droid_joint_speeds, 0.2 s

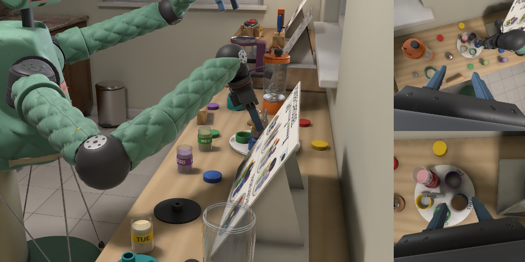R joints 76 71 -61 117 -106 92 51, 734 -447 99, 39 -6 -92, -15 -99 0, 58. L joints 105 12 -62 90 -87 99 29, 712 -170 404, 25 -33 -91, -80 -61 0, 61. Torso joints 498. Camera 307 -1674 575, 18 91 -36, 98 -20 0

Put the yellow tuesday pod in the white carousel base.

[0.05, 0.20, 0.08, 0.09, 0.10, 0.11, 0.11, 0.40, 0.01, -0.01, 0.00, -0.01, 0.00, 0.00, 0.00, 0.45, -0.005]
